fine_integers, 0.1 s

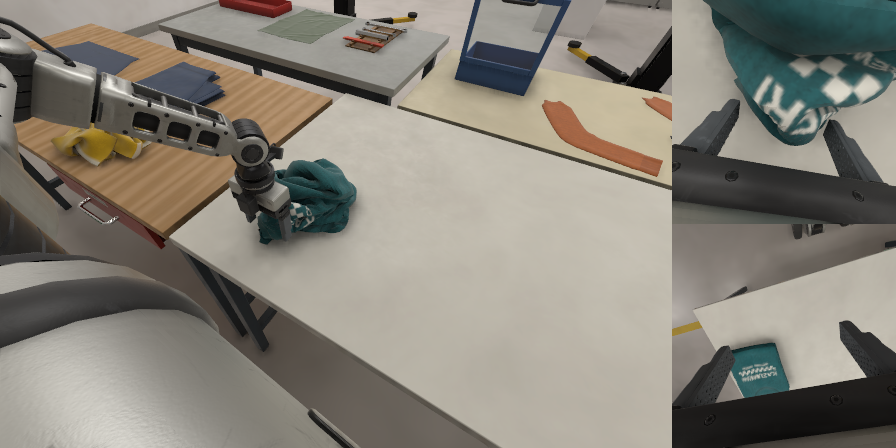R 269 -340 1368, 0 0 -100, 0 100 0, 110. L 361 403 847, -1 0 -100, 5 -100 0, 88. Base. Head 35 50. Camera 103 44 1348, 53 37 -77, 57 -82 0
26940,-34016,136808,2,31413,-32,11000,36113,40293,84740,-31401,-863,141,8832,0,0,0,6102,8723

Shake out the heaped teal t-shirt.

26943,-34014,136800,4,31414,-34,11000,36079,40259,82950,-31407,-853,103,8832,-9,2,-1,6097,8726
